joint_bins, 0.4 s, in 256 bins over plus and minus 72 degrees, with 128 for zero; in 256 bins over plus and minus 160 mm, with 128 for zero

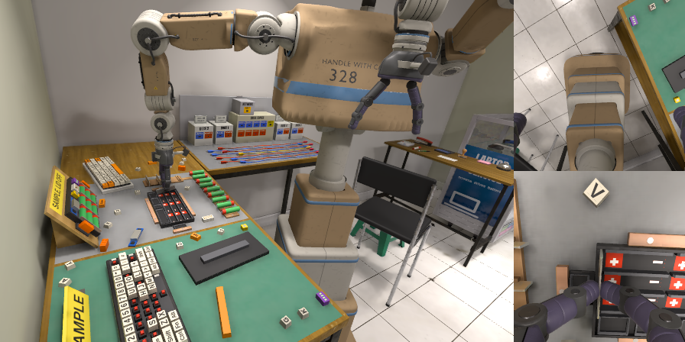R joints -13 89 -100 96 24 -6 62, -65 -569 28, 1 1 -100, 90 43 1, 0, tips 0 -7 145, 0 7 146. L joints 120 -13 -91 90 -81 29 -75, 283 -27 380, 0 0 -100, 0 -100 0, 126, tips 0 75 146, 0 -74 147. Torso joints 638. Base. Camera 827 -379 482, -91 14 -38, 10 99 11

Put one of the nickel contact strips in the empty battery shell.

128 128 128 128 128 128 128 9 128 117 131 128 142 133 128 128 128 128 128 128 128 255 128 128 128 128 128 128 128 128 128 128
